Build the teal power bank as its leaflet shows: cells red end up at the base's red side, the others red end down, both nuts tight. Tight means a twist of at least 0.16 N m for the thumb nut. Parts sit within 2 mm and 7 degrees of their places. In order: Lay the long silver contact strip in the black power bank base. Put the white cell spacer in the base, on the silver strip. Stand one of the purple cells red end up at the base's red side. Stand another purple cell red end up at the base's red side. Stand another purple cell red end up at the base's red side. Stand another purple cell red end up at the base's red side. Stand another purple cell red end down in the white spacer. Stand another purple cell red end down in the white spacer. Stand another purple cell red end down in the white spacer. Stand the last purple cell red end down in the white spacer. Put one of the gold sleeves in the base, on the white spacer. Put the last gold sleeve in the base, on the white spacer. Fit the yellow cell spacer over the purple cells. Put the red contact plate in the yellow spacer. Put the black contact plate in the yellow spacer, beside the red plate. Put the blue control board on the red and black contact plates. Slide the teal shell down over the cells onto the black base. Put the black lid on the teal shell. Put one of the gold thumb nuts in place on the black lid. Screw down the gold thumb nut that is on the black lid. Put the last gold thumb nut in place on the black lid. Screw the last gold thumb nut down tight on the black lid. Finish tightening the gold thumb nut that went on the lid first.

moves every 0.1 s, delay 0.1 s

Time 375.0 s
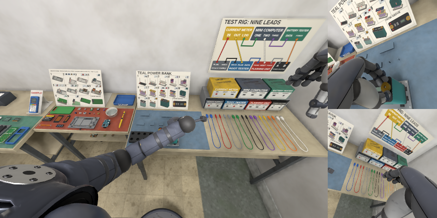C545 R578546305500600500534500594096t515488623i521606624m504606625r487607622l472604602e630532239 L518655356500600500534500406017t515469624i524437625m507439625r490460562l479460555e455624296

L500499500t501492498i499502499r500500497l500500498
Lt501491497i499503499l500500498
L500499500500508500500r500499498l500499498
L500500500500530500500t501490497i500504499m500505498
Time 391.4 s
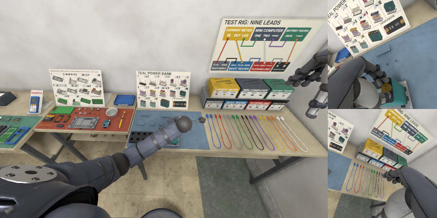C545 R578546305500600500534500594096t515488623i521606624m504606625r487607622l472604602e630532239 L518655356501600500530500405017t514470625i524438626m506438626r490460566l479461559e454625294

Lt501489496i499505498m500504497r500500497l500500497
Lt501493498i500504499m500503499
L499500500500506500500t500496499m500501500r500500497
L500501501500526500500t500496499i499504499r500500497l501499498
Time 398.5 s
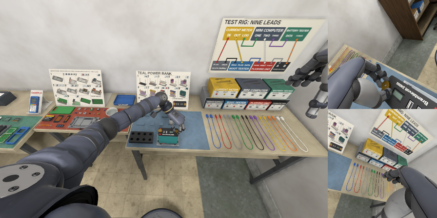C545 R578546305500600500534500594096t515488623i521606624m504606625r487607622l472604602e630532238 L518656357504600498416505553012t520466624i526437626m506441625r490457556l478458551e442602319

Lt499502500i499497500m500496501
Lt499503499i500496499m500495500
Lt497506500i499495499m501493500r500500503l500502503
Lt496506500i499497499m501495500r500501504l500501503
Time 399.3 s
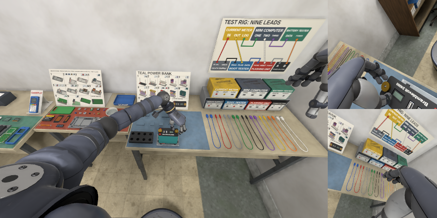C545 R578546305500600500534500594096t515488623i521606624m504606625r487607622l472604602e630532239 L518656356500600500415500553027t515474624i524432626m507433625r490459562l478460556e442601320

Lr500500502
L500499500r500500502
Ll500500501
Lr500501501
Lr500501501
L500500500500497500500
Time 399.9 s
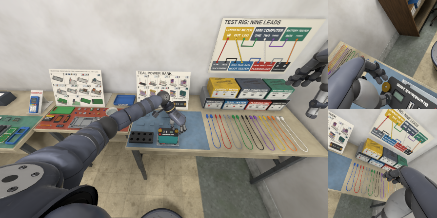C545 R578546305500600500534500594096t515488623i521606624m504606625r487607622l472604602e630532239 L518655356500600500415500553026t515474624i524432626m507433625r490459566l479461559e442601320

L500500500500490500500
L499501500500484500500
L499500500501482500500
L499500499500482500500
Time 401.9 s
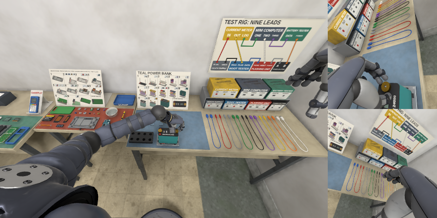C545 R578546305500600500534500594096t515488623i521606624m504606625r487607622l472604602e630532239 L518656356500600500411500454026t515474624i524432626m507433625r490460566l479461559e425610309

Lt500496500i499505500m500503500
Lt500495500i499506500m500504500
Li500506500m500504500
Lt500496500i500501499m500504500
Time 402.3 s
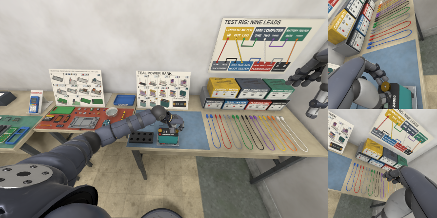C545 R578546305500600500534500594096t515488623i521606624m504606625r487607622l472604602e630532239 L518656356500600500411500454019t515470624i524436626m507436625r490460566l479461559e425610309

L500500500500501500500t500501500i500501499m500504500
L499500499501507499500m500504501
L499500499501514497500t500493498i499504499m500502499
L498501500501517496500t502478493i498511497m499508496r500500497l500499498
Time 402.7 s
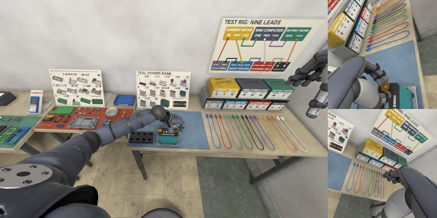C545 R578546305500600500534500594096t515488623i521606624m504606625r487607622l472604602e630532239 L518656356501600501408502460018t515471625i524436625m507438626r490460566l479461559e425610309

L498501500501518495500t503467486i498516494m499514492l501500497
L499501500501518495500i498516494r500500497
L500501500501518495500t502469486i497518493m499514493r500500497l501499497
L500501500500518497500t502472487m499511494r500500497l501499498
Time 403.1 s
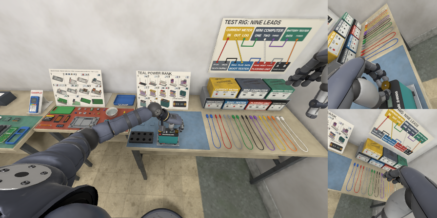C545 R578546305500600500534500594096t515488623i521606624m504606625r487607622l472604602e630532238 L518657356509600501401509488011t515465623i525436625m506443623r490460563l479461556e424607311

L501500500500518499500t503471487i496520493m500509496l500500498
L501500500500518500500t503468484i497522491m501509495r500500497l500500498
L501500500500518500500m500508496l500500498
L501501500500518499500t499467484r500499497l500499498
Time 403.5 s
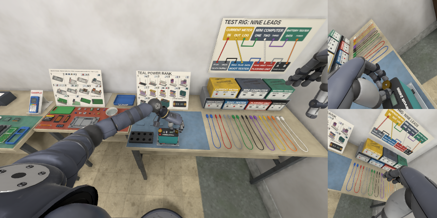C545 R578546305500600500534500594096t515488623i521606624m504606625r487607622l472604602e630532238 L518656357510600499401510514010t520466624i525435626m506448621r490460559l479460553e429605314

L501501500500518499500i495524491m500502500l500499498
L501500499500519499500t497466483i495525490m501499501
L501500499500519500500t496466483m501498502r500499499l500499499
L501501500500519500500t498467483i496522492m500504497
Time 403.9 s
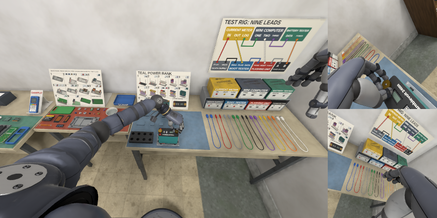C545 R578546305500600500534500594096t515488623i521606624m504606625r487607622l472604602e630532238 L518656357510599496407510536009t523465624i526434626m505450620r490459557l478459552e434604317

L502501500500518500500
L502500499500512500500r499499499
L501500498501505500500t496469485m500503498
L502499498504501504500t494477491i496518494m500498501r500500501l500500501
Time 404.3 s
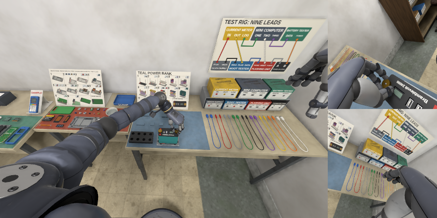C545 R578546305500600500534500594096t515488623i521606624m504606625r487607622l472604602e630532238 L518656357508600494416510553007t526464623i525433626m505451619r490458556l478459551e441601320

L503499497506500508500t491493498i498509497m501491504r500501504l501502505
L502498498504500506500t491508501i499500499m501482506r500502508
Lt490512501i499499499m501480506r500501507l501502507
Lt491513501i498501499m502477507
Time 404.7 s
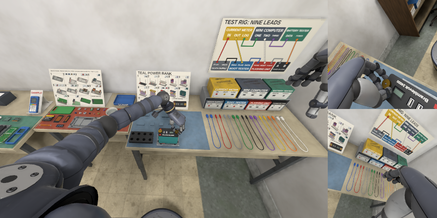C545 R578546305500600500534500594096t515488623i521606624m504606625r487607622l472604602e630532239 L518656357501600500416501554016t518469624i525430626m505445620r490460563l479461557e442600321

Lt496506500m502479506r500500502l500500502
Lt499501500m501494502r500500502l500500501
Lt501499500m500503499r500500501
L500498500m499506499
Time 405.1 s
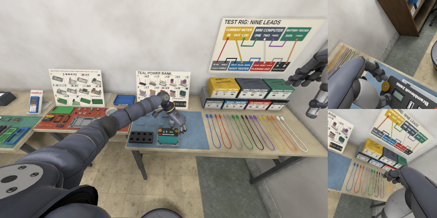C545 R578546305500600500534500594096t515488623i521606624m504606625r487607622l472604602e630532239 L518656356501600500416501554030t514475624i523433625m507426626r490460566l479461559e442600320

L500497499m499505499e497496502
hold
Lm500501500
L500500500500500501500
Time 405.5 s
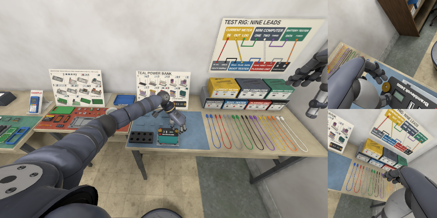C545 R578546305500600500534500594096t515488623i521606624m504606625r487607622l472604602e630532239 L518655356501600500416501554027t515474624i523433625m506432625r490460566l479461560e441599321

hold
hold
L499500499500493500500
L499500499500486500500
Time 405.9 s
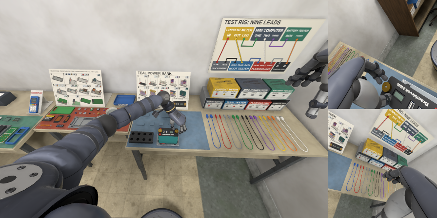C545 R578546305500600500534500594096t515488623i521606624m504606625r487607622l472604602e630532238 L518655356500600500415500553027t515474624i523433625m506433625r490460566l479461560e441599321

L499500500500483499500
L500500500500482499500
L500500500500482500500
L500500499500482500500
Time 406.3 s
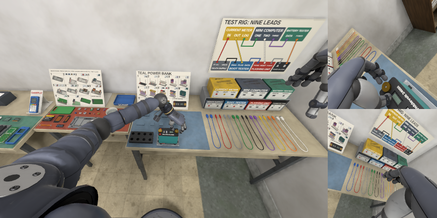C545 R578546305500600500534500594096t515488623i521606624m504606625r487607622l472604602e630532239 L518655356500600500405500530027t515474624i523433625m506433625r490460566l479461560e435601319

L500500500501482500500
L500500500501483500500
L500499500500483500500
L500500499500482500500
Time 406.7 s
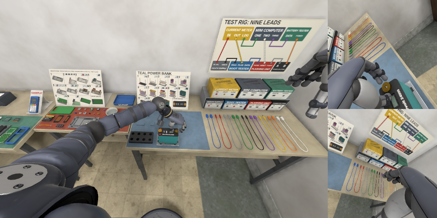C545 R578546305500600500534500594096t515488623i521606624m504606625r487607622l472604602e630532239 L518655356500600500400500501027t515474624i523433625m506433625r490460566l479461560e428604316

L500500500500482500500
L500500500500483499500
L500500500500483500500
L499500500500482500500
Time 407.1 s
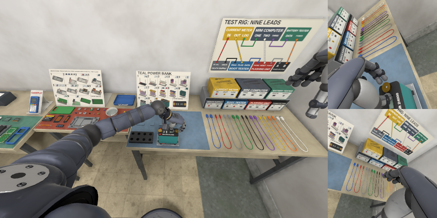C545 R578546305500600500534500594096t515488623i521606624m504606625r487607622l472604602e630532238 L518655356500600500403500475027t515474624i523433625m506433625r490460566l479461560e425605313

L499500499500482500500
L500500499500483500500
L500502499500490500500
L500503500
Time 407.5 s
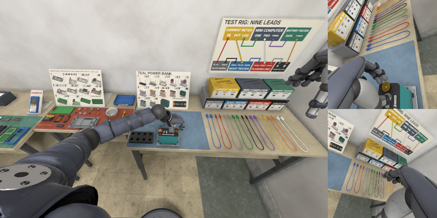C545 R578546305500600500534500594096t515488623i521606624m504606625r487607622l472604602e630532239 L518655356500600500411500455027t515474624i523433625m506433625r490460566l479461560e425608311

hold
hold
hold
Lt500496500i501504500m500505500
hold
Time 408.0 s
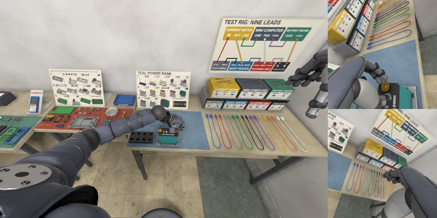C545 R578546305500600500534500594096t515488623i521606624m504606625r487607622l472604602e630532238 L518656356500600500411500454027t515474624i523433625m506433625r490460566l479461560e425608310

Lt500496500i500504500m500505500
Lt500496500i500504500m500505500
L500500500500499500500i500499500m500505500
Lt500499500m500503500
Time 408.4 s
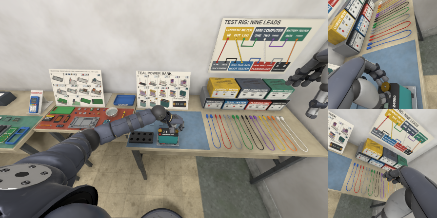C545 R578546305500600500534500594096t515488623i521606624m504606625r487607622l472604602e630532238 L518656356500600500411500454018t515470624i524436625m506438626r490460566l479461560e424608310

L499501499501504499500t501488496i499507498m500506497r500500499l500500499
L499501499501511498500t503476491i498513496m499511494r500500497l501500497
L499501500501516497500t502483495i498509498m500508496
L499501500501518496500t501482494i498510497m500509496r500500497e495491506
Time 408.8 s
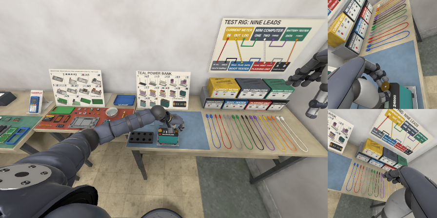C545 R578546305500600500534500594096t515488623i521606624m504606625r487607622l472604602e630532239 L518656356502600501408502460014t515467624i524437625m506440625r490460565l479461559e424608310

L499500500501518495500t501479492i498512496m500510495r500500497l501500497
L499501500501518495500t500475490i498514495m499511494
L500501500501518496500t499472488i497516494m499513493r500500497
L500501500500518498500t498470486i497519493m499514493r500500497l500500498
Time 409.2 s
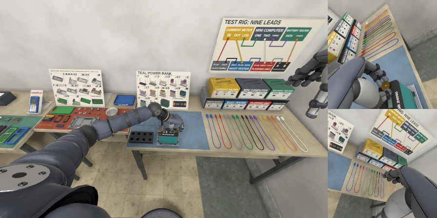C545 R578546305500600500534500594096t515488623i521606624m504606625r487607622l472604602e630532238 L518656356508600501401508485013t520466623i524437625m506441625r490460561l480461555e423605312

L501501500500518499500t497469485i497520492m500514492
L501501501500518500500t495470486r500499497l500499498
L501500501500518500500t494471486i497521492m501513493
L501500500500518500500
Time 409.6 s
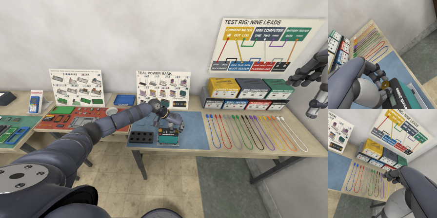C545 R578546305500600500534500594096t515488623i521606624m504606625r487607622l472604602e630532239 L518657357510599499401510511010t522465623i524436625m505443624r490460558l479461553e427603315

L502500500500518500500t492471486r499499499l500499499
L501500499500518500500i497523491m500506497
L501500499500519500500t499472486m500501500r500499499
L501500500500519500500
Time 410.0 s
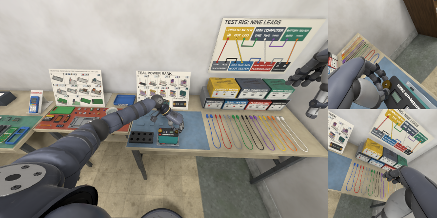C545 R578546305500600500534500594096t515488623i521606624m504606625r487607622l472604602e630532238 L518656357510599496407510536006t515464623i524435626m505451620r490459557l479459551e434602318

L501500500500514500500i496524490m501499500r500498499l500499499
L500500499500507500500t502470486i495526490m500503500
L500500498502502503500t501484494i497514496m500502500r500499500
L499500498505500508500t506508503i500497500m500501499r500501500l500501501
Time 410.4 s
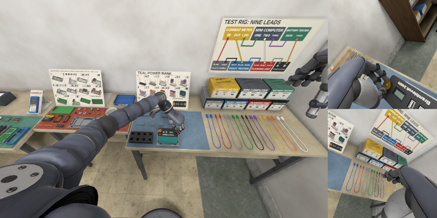C545 R578546305500600500534500594096t515488623i521606624m504606625r487607622l472604602e629532238 L518656357510599494416511553000t508455619i525438625m506448622r490457556l478458551e441600320

L496500500506500509500t505514505m500503497
Lt505515505i502491501m499502497r500501500
L495502501t504515505i501493501m499500498
L495502500500499501500t504516505i500494501m499498499r500500501
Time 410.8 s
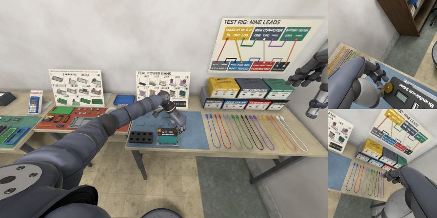C545 R578546305500600500534500594096t515488623i521606624m504606625r487607622l472604602e629532239 L519655357501600501416501554000t509454618i525435625m505445623r490458556l478459551e441599322

Lt506520506i499498500m501492501r500502503l501501504
L496502500t508519505i499501500m501490502r500501506l501501503
Lt507516503m501491502r500501504l501501506
Lt502504502m501495502r500500503
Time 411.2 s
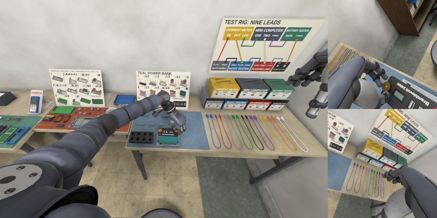C545 R578546305500600500534500594096t515488623i521606624m504606625r487607622l472604602e630532239 L518656356500600500416500554023t514473624i524431626m505438624r490460559l479460554e441599322

L501499500t499497500r500500502
L501497499r500500502l500500502
L500497499t498496499r500500502l500500502
Lr500500502
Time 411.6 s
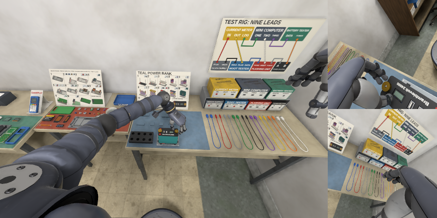C545 R578546305500600500534500594096t515488623i521606624m504606625r487607622l472604602e630532238 L518656356500600500416500554028t516476625i524432626m506433625r490460563l479461558e441599321

Lr500500502
hold
hold
hold
L500500499500493500500
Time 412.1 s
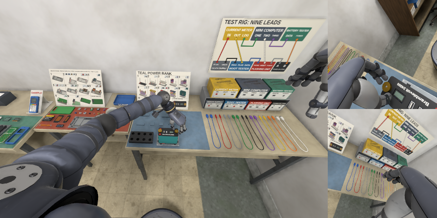C545 R578546305500600500534500594096t515488623i521606624m504606625r487607622l472604602e630532238 L518655356500600501416500554026t515474624i524432626m506433625r490460565l479461560e441599321

L500500499500486500500e485501497
L499500499500483500500
L499499500500482500500
L499500500500482500500
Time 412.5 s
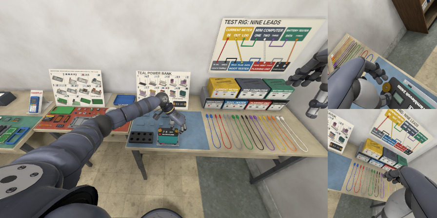C545 R578546305500600500534500594096t515488623i521606624m504606625r487607622l472604602e630532239 L518655356500600501408500539026t515474624i524432626m506433625r490460565l479461560e436599320

L500500500500482500500
L500500500500483499500
L500500499500483499500
L499500500500482500500
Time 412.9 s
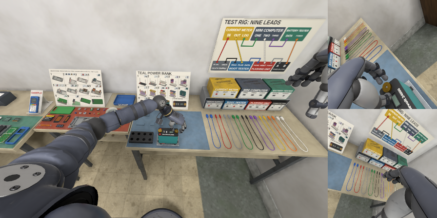C545 R578546305500600500534500594096t515488623i521606624m504606625r487607622l472604602e630532238 L518655356500600500401500511026t515474624i524432626m506433625r490460565l479461560e428601317

L500500500500482500500
L500500500500483500500
L500500500500483500500
L500500499500482500500
